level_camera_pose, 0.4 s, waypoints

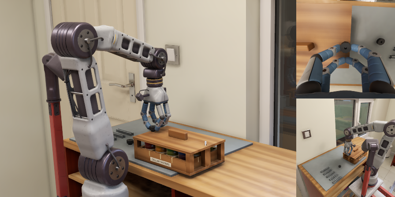R 9 490 1714, 0 100 0, -71 0 70, 22, tips 18 -18 147, 18 20 146, -18 5 142, -18 -6 142. Base. Camera 601, -1 22 98, 100 5 0
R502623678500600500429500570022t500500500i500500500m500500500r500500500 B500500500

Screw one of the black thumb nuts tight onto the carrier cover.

R503623675500600500512500599007t500517493i500477490m500490495r500510495
